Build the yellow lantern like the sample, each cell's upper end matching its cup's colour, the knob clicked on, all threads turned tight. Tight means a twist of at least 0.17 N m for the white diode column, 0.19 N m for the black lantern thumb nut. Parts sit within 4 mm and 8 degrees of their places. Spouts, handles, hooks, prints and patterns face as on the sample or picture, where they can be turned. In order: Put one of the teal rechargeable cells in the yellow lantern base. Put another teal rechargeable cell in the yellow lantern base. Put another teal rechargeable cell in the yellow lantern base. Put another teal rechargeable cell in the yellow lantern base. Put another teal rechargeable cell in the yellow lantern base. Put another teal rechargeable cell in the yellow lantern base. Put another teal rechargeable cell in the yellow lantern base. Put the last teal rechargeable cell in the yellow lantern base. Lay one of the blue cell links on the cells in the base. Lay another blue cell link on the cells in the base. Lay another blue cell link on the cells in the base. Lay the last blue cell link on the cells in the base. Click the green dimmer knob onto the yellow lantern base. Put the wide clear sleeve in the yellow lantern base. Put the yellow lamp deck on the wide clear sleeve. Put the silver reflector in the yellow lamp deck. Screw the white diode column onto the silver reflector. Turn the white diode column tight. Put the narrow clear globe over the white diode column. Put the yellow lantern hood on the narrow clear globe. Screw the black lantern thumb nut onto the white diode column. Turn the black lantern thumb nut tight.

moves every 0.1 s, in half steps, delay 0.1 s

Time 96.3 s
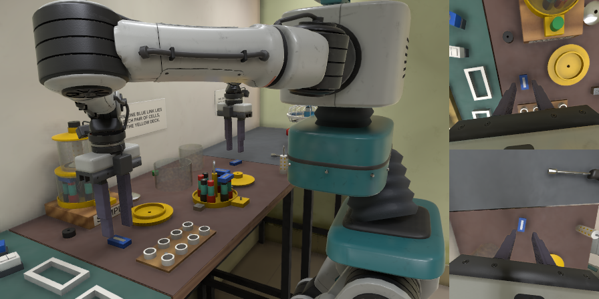C514 R515579550500600500574499433043e585487557 L447583411500600500548500588043e468495342

R500510507
hold
hold
hold
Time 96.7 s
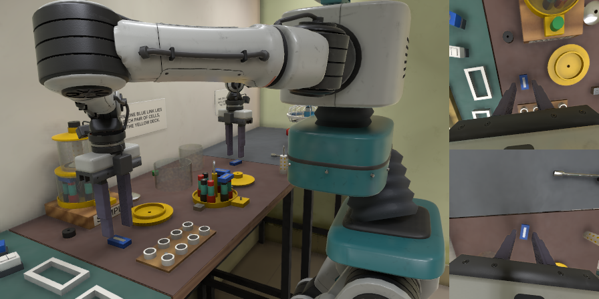C514 R515584553500600500574500433043e585489558 L447583411500600500548500588043e468495342

hold
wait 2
R502514499
R502526499
R502530499
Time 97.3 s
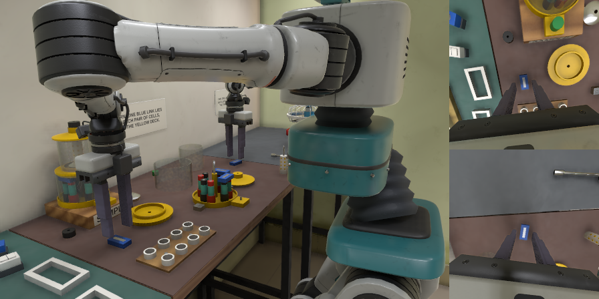C514 R516586553500600500574500433043e585490558 L447583411500600500548500588043e468495342

R500528500
R500518500
R500508500
hold
